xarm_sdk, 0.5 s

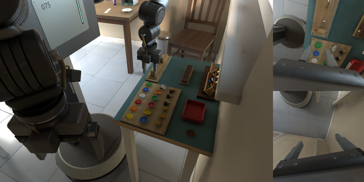R 480 -370 272, 0 0 -100, 88 47 0, 110. L 391 195 78, 0 0 -100, 100 7 0, 44. Camera 696 -455 588, -39 64 -66, 88 48 -5
right.set_servo_cartesian([480.5, -369.8, 271.9, -180.0, -0.1, 117.8])
right.set_gripper_position(850)
left.set_servo_cartesian([390.7, 194.9, 78.4, 179.7, -0.2, 94.1])
left.set_gripper_position(336)

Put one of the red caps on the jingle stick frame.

right.set_servo_cartesian([480.2, -369.6, 272.4, -180.0, -0.1, 117.8])
left.set_servo_cartesian([400.9, 76.2, 63.9, 179.7, 0.0, 94.0])
